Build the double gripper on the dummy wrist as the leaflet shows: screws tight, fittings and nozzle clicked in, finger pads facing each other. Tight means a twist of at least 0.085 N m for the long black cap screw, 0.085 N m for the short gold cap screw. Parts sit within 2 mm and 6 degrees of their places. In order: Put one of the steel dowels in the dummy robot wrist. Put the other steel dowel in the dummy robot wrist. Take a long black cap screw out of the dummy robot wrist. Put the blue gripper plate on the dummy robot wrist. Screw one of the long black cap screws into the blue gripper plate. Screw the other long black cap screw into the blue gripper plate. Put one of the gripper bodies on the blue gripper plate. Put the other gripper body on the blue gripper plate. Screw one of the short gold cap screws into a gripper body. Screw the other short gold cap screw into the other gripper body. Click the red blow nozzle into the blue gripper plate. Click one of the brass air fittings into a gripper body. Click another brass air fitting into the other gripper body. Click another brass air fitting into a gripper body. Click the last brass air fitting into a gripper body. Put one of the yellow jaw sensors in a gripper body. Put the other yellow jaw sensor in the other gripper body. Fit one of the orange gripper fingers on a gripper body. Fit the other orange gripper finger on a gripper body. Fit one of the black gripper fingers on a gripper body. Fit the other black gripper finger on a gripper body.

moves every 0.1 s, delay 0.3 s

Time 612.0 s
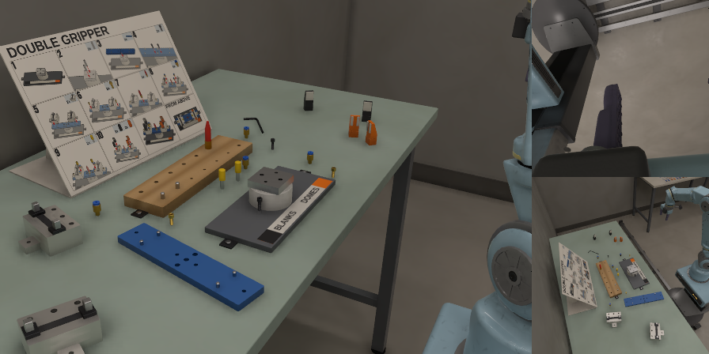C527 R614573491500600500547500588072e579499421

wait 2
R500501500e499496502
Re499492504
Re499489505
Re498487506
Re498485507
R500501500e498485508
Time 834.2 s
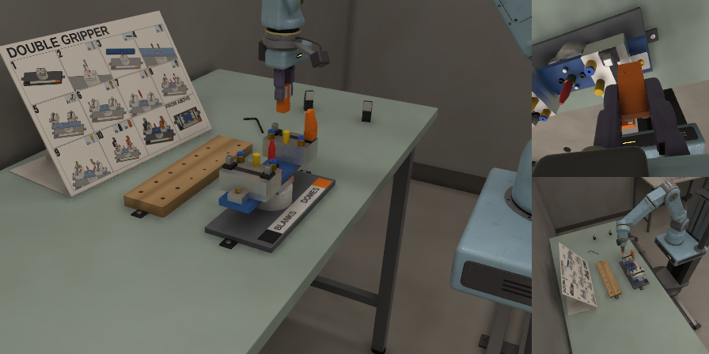C527 R508591515500600500550500586020e565496478

hold
hold
R500500500
hold
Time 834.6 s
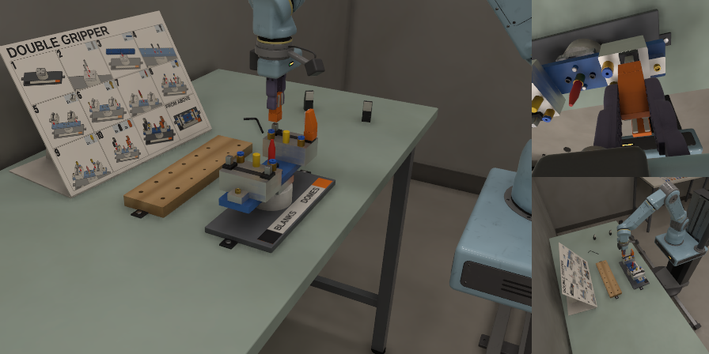C527 R506595512500600500547500588020e563497478

R500502500
R499504500
R499507500
R500509500
R501510500
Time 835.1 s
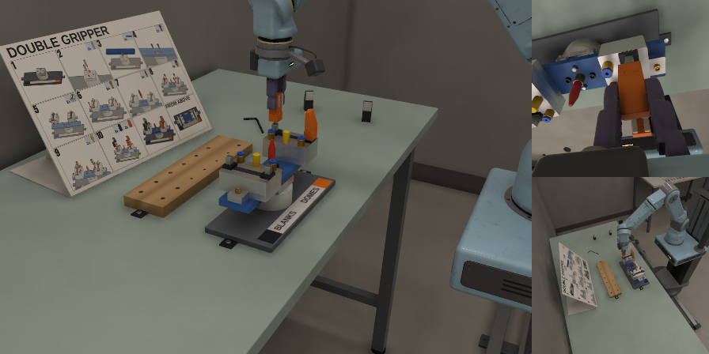C527 R506596512500600500547500588020e562498478

R500511501e494504498
hold
R500502500
hold
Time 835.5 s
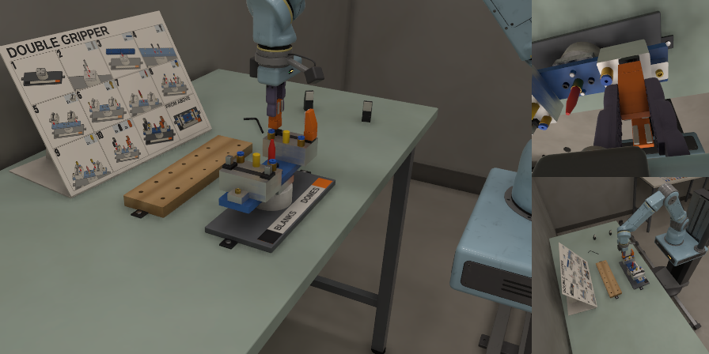C527 R506600512500600500547500588020e560500478

hold
R500502500500500500515
R500502500500500500507
hold
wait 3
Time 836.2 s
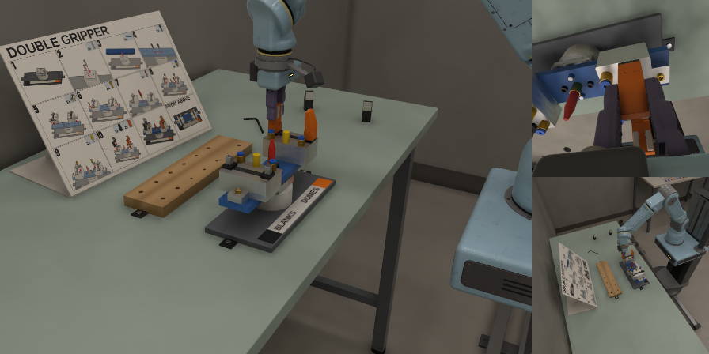C527 R506601512500600500547500588020e560500477

hold
hold
hold
hold
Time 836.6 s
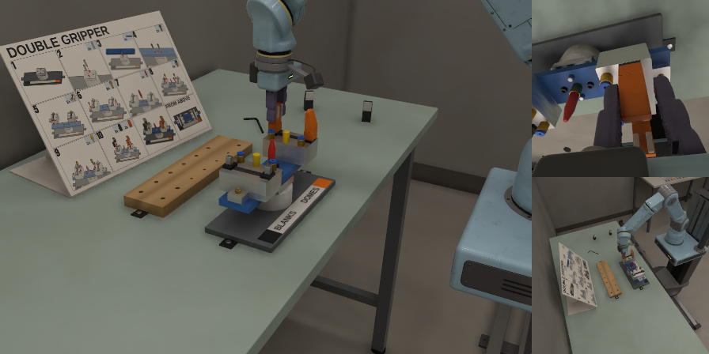C527 R506601512500600500547500588028e560500478

R500498500
R499495499
R499487499
R500478500
R501467501
R504463505500502500500
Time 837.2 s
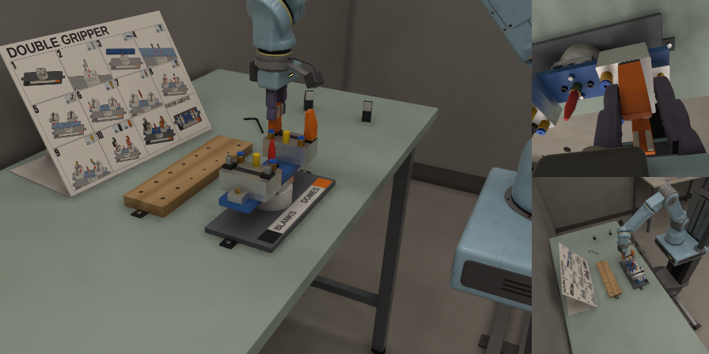C527 R506599512500600500547500588028e561499477

R513476521500509500500
R523495537500516500506
R527509544499519500500
R527515543500519500500
